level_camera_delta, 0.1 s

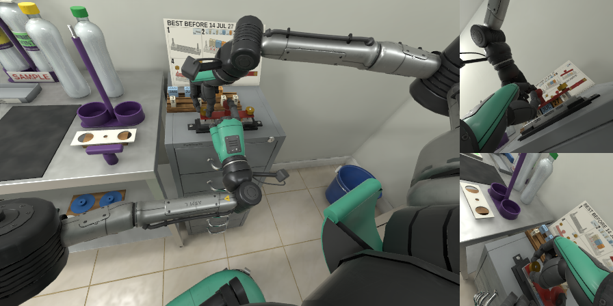R -41 300 401, -1 100 1, -66 -1 75, 8, tips 11 30 125, 21 61 126, 6 45 70, -10 41 63, -21 41 56. L 22 328 381, -22 45 87, 14 89 -43, 0, tips 32 -78 94, 29 -110 122, 6 -40 64, -10 -37 59, -22 -38 55. Base. Head -31 40. Camera 1223, 8 76 64, 99 -10 0

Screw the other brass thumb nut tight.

R501501502500500500492t508514496i497488496m500500500r500500500l500500500 L499508501497500501500t500500500i497525506m500500500r500500500l500500501 E500500
